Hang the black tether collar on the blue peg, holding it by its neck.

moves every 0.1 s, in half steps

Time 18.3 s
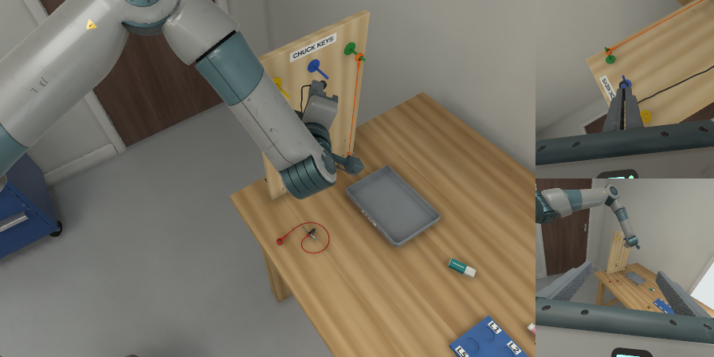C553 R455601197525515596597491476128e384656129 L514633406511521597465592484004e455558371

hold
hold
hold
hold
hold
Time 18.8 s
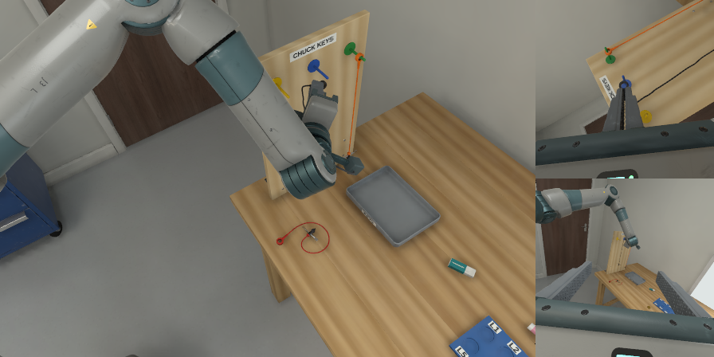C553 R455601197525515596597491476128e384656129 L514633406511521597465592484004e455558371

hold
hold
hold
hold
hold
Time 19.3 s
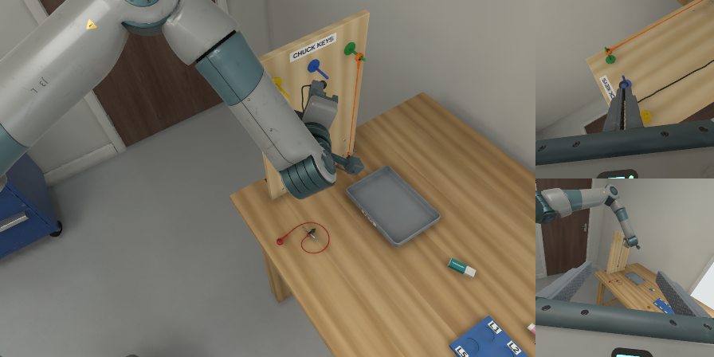C553 R455601197525515596597491476128e384656129 L514633406511521597465592484004e455558371

hold
hold
hold
hold
hold
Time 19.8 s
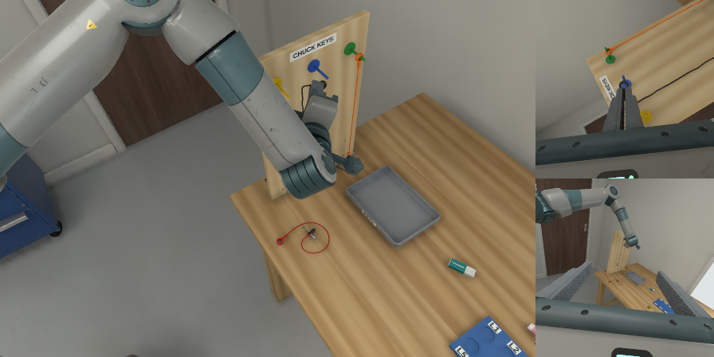C553 R455601197525515596597491476128e384656129 L514633406511521597465592484004e455558371

hold
hold
hold
hold
hold
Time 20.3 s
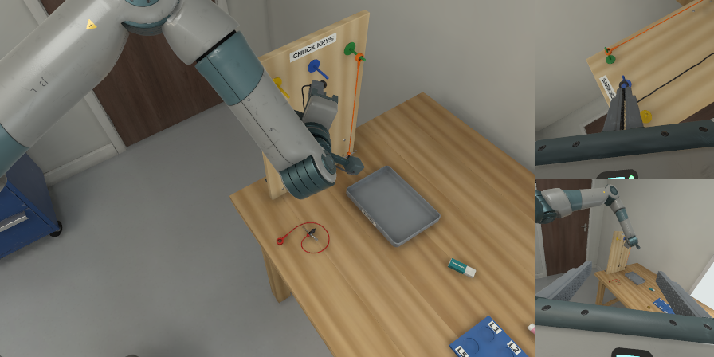C553 R455601197525515596597491476128e384656129 L514633406511521597465592484004e455558371

hold
hold
hold
hold
hold
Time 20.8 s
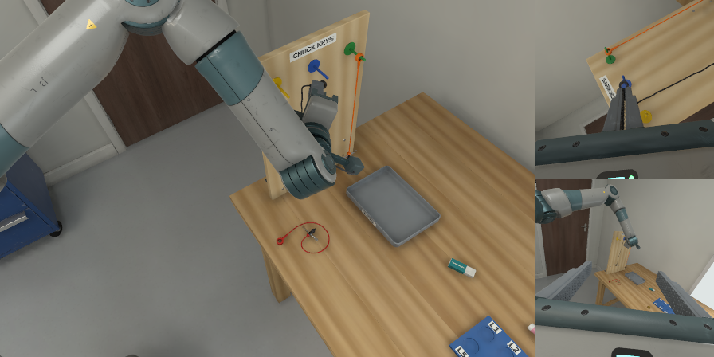C553 R455601197525515596597491476128e384656129 L514633406511521597465592484004e455558371

hold
hold
hold
hold
hold
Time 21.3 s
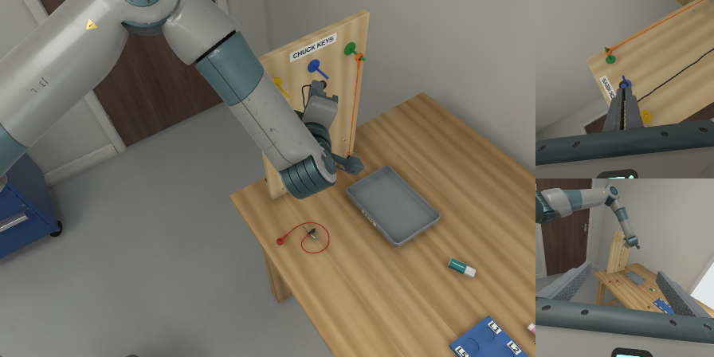C553 R455601197525515596597491476128e384656129 L514633406511521597465592484004e455558371

hold
hold
hold
hold
hold
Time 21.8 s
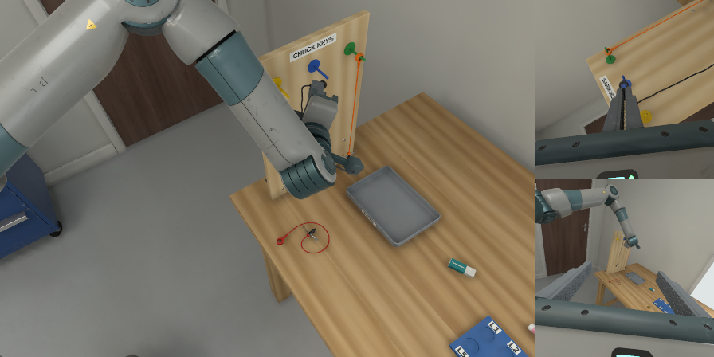C553 R455601197525515596597491476128e384656129 L514633406511521597465592484004e455558371

hold
hold
hold
hold
hold
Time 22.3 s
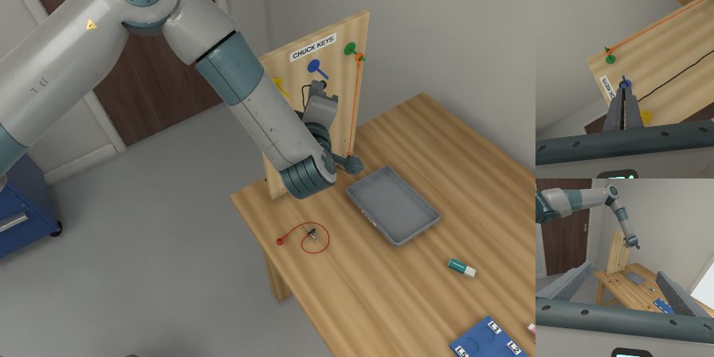C553 R455601197525515596597491476128e384656129 L514633406511521597465592484004e455558371

hold
hold
hold
hold
hold
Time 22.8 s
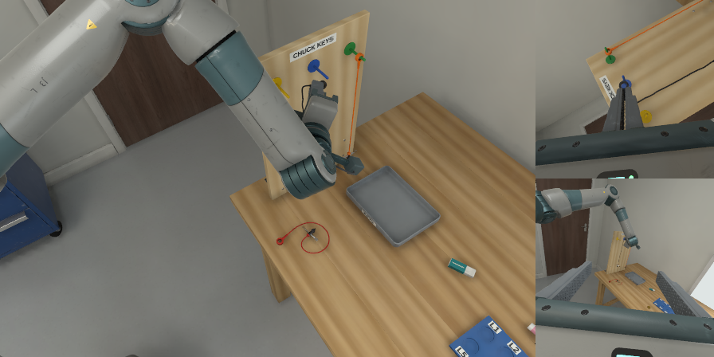C553 R455601197525515596597491476128e384656129 L514633406511521597465592484004e455558371

hold
hold
hold
hold
hold
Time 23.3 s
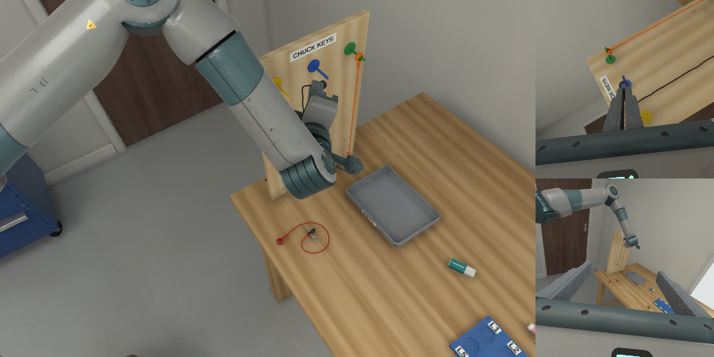C553 R455601197525515596597491476128e384656129 L514633406511521597465592484004e455558371

hold
hold
hold
hold
hold
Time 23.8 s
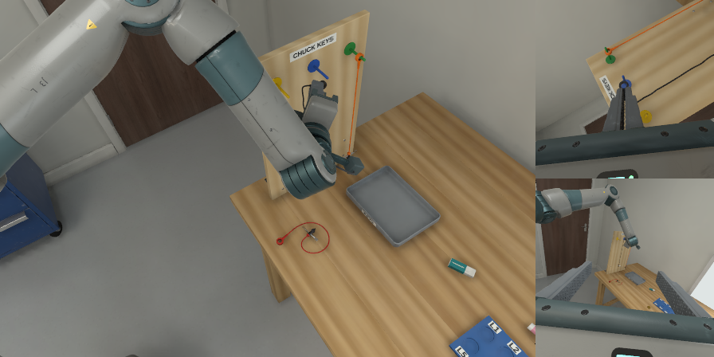C553 R455601197525515596597491476128e384656129 L514633406511521597465592484004e455558371

hold
hold
hold
hold
hold
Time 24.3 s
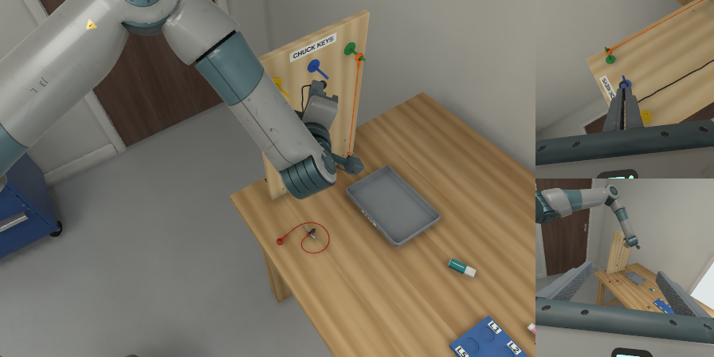C553 R455601197525515596597491476128e384656129 L514633406511521597465592484004e455558371

L498498501
L503500505
L509502511500498500500
L514504517500496500500
L518508520500494500500
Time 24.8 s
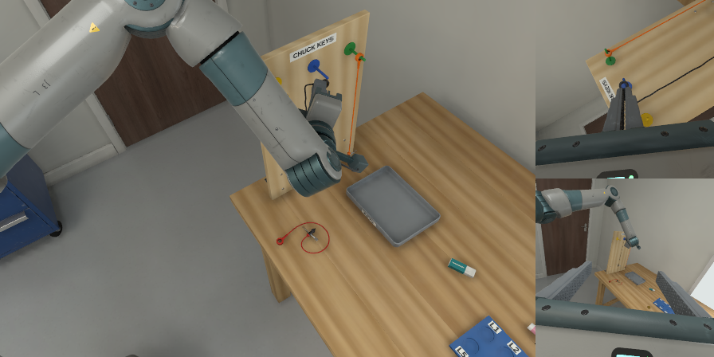C553 R455601197525515596597491476128e384656129 L516634408510521597466592484004e456559370

L519508521499494498500
L515506522
L510504522499496498500
L500502521
L491500521
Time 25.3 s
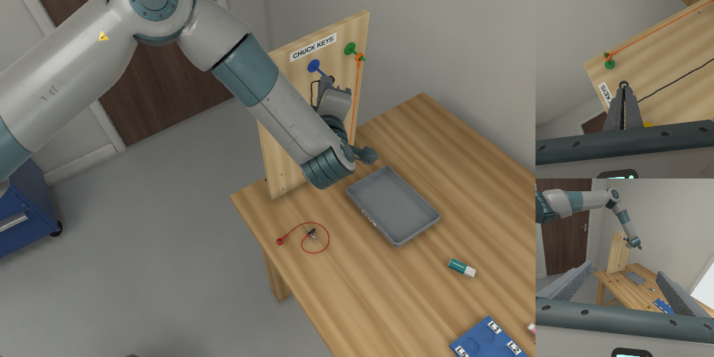C553 R455601197525515596597491476128e384656129 L519636413507521597467593482004e458562369

L485498522
L482498521
L481498522
L481498522
L479498523
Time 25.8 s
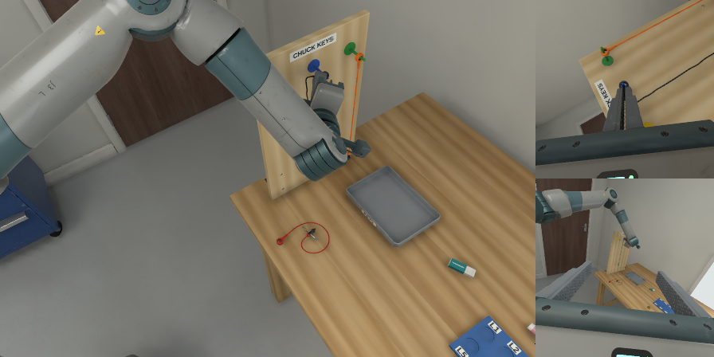C553 R455601197525515596597491476128e384656129 L516636417507521597467593482004e455562373

L479498523
L481498520
L487498514
L491496508
hold
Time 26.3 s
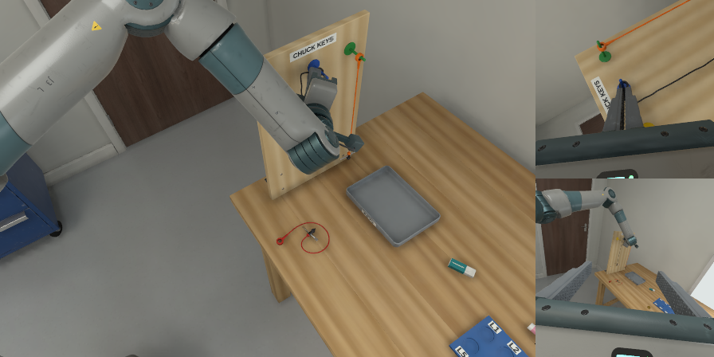C553 R455601197525515596597491476128e384656129 L514637421507521597467593482004e453562376

hold
hold
hold
hold
hold
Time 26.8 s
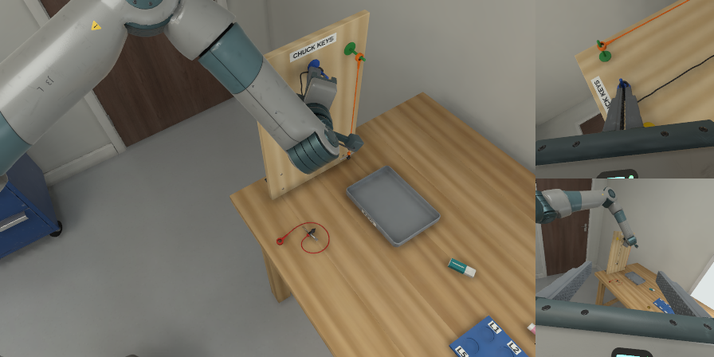C553 R455601197525515596597491476128e384656129 L514637421507521597467593482004e452562376

L497498499500500500512
hold
hold
hold
L496496498500500500526
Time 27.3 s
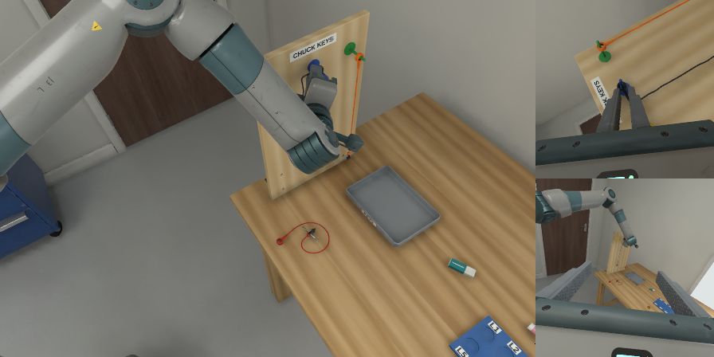C553 R455601197525515596597491476128e384656129 L514637421507521597467593482031e453562376

hold
hold
hold
L496496500500500500528
hold
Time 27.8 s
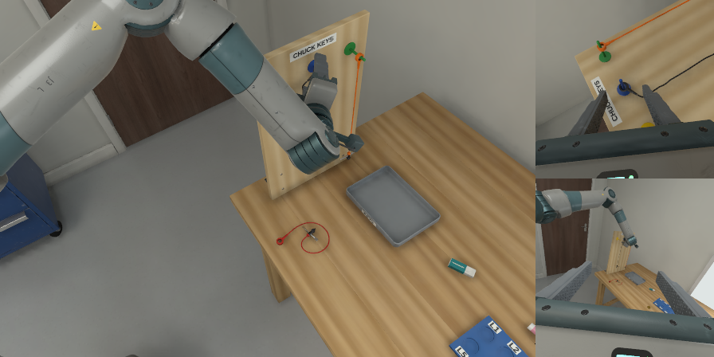C553 R455601197525515596597491476128e384656129 L514637421507521597466592482070e453562376

L496496500
hold
L496496498
L499496494
L503496485
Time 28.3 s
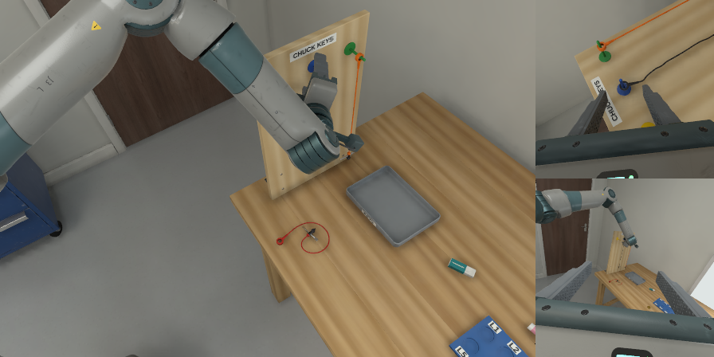C553 R455601197525515596597491476128e384656129 L514637421506522597466592482070e453562376

L509494467
L515492445
L518488418
L521486399
L520484392
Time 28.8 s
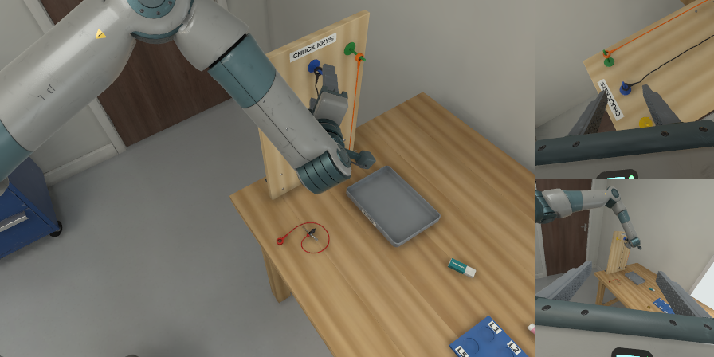C553 R455601197525515596597491476128e384656129 L518635408507521597466592482070e458560369

L517484401
L511486422
L507490448
L500494472
hold
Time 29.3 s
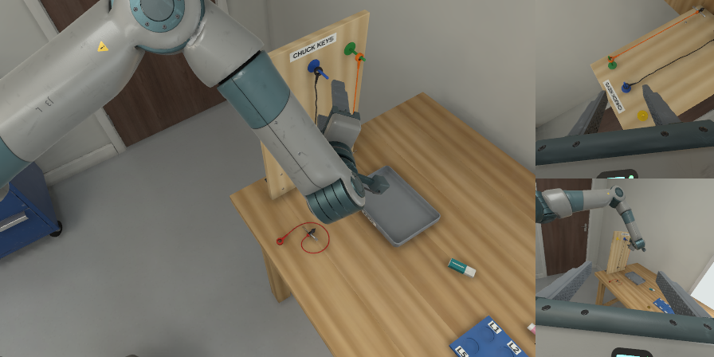C553 R455601197525515596597491476128e384656129 L521634395507521597466592482070e463559359

hold
hold
hold
hold
hold
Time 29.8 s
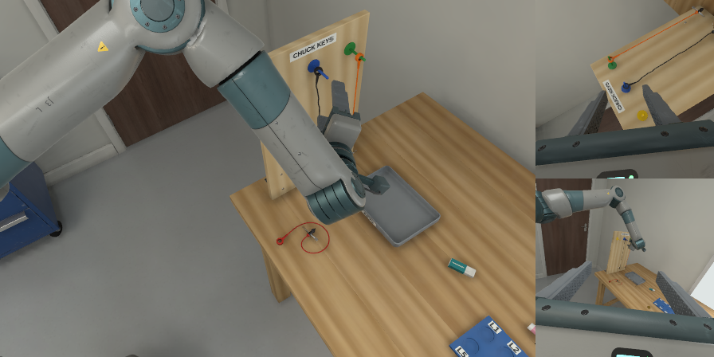C553 R455601197525515596597491476128e384656129 L521634395506521597466592482070e463559359

hold
hold
hold
L496496498
hold
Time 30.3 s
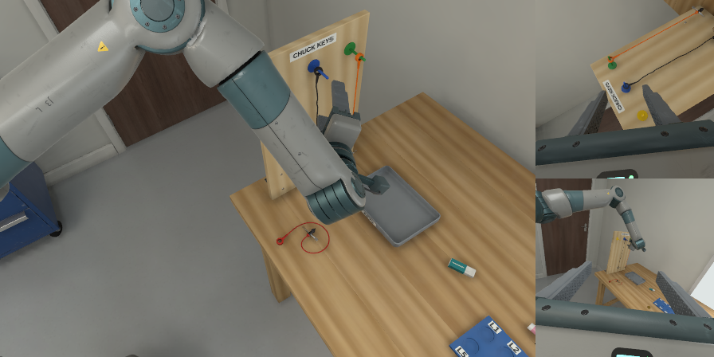C553 R455601197525515596597491476128e384656129 L521634395506521597466592482070e463559359

hold
hold
hold
hold
hold
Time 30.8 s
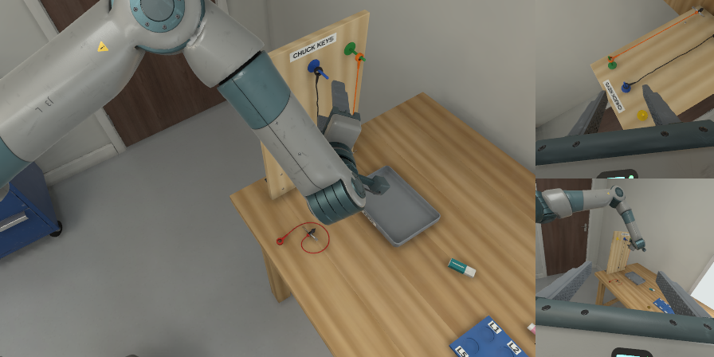C553 R455601197525515596597491476128e384656129 L521634394506521597466592482070e463559359

hold
hold
hold
hold
hold
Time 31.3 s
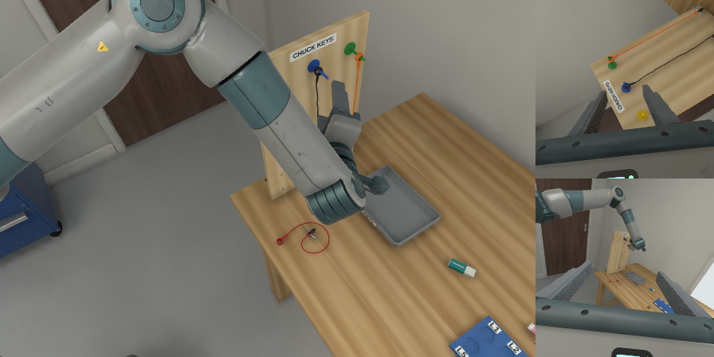C553 R455601197525515596597491476128e384656129 L521634394506521597466592482070e463559359

hold
hold
hold
hold
hold
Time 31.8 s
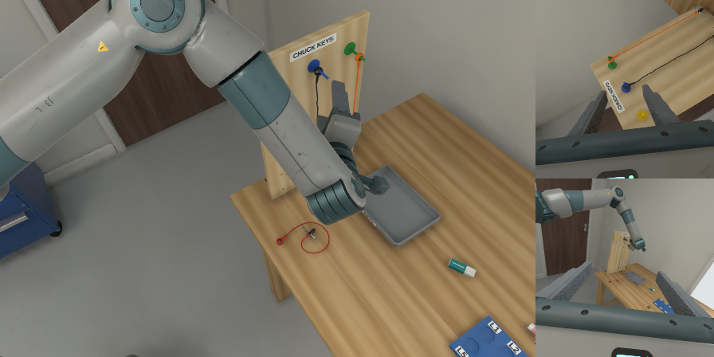C553 R455601197525515596597491476128e384656129 L521634394506521597466592482070e463559359

hold
hold
hold
hold
hold
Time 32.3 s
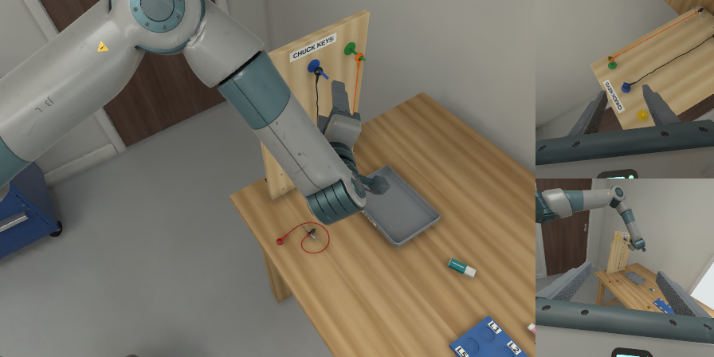C553 R455601197525515596597491476128e384656129 L521634394506521597466592482070e463559359

done
